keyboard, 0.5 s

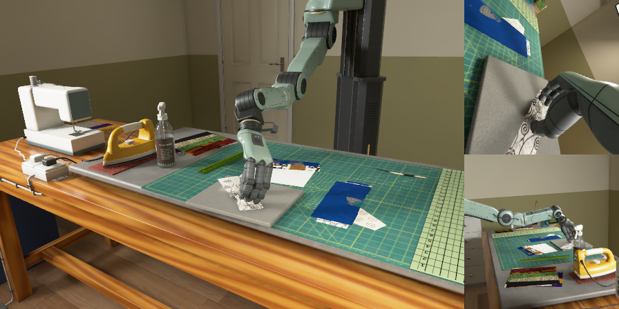R 32 419 912, -32 94 -14, 35 -3 -94, 51, tips 19 22 149, 27 94 150, 5 90 150, -16 91 146. Camera 454, -1 32 95, 100 4 0

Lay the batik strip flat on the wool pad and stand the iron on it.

> d3 f1 s8 j1 z13 thumb 0 -6 0 index 0 4 -1 middle 0 5 0 ring 0 5 0
